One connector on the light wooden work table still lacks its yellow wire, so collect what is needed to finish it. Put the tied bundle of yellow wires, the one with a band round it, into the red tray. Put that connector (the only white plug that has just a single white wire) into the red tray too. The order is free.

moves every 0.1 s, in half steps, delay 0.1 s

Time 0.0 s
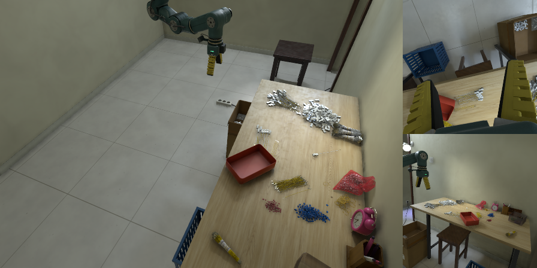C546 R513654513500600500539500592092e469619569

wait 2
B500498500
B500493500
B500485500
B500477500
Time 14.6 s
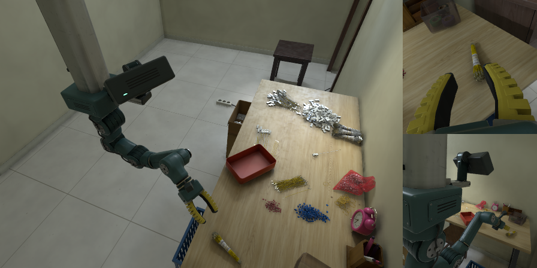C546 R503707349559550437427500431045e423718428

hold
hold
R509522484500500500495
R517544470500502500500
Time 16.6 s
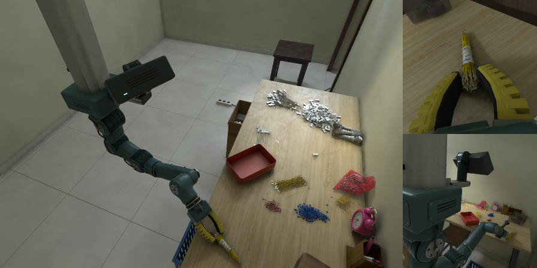C546 R510727338558549435426500433024e425722425

R498502499
R499488502
R498470503
R493448508
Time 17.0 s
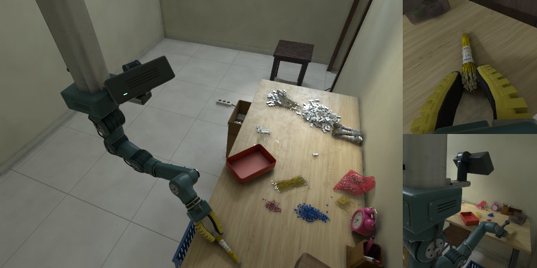C546 R509724338558550435426500433021e426722424

R489440512
R482438520
R480440523
R481446521
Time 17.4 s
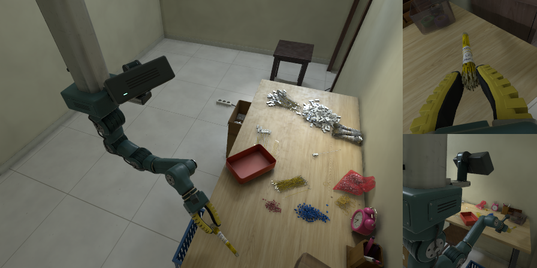C546 R506712342558549435426500433021e425719425

R486456517
R491476511
hold
R500498500
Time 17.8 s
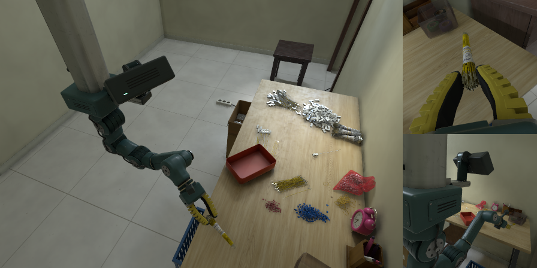C546 R504706345558550435426500433021e425717426

R501498498
hold
hold
hold
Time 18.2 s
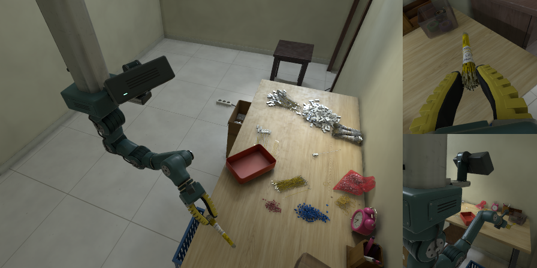C546 R504705345558550435426500433021e425717426

hold
hold
hold
hold
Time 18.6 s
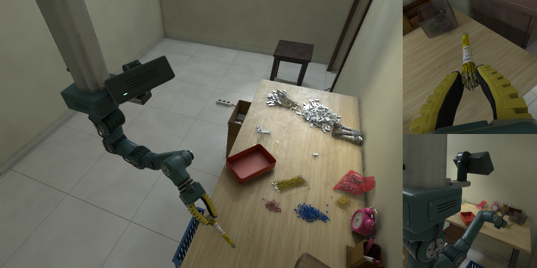C546 R504705345558550435426500433021e425717426

hold
hold
hold
hold
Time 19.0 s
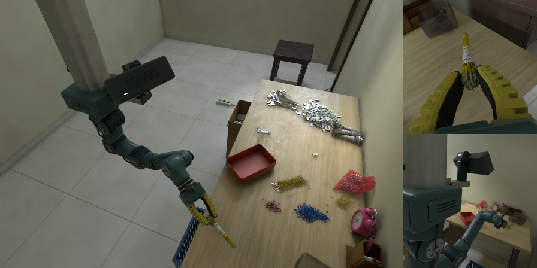C546 R504706345558550435426500433021e425717426

B500504500
B500512500
B500523500
B500534500
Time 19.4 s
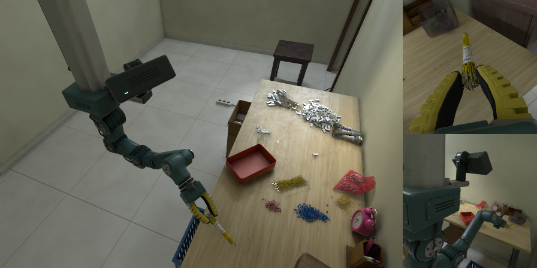C546 R505705349558550435426500433021e427717430

B500544500
B501552500
B501559500
B500564500
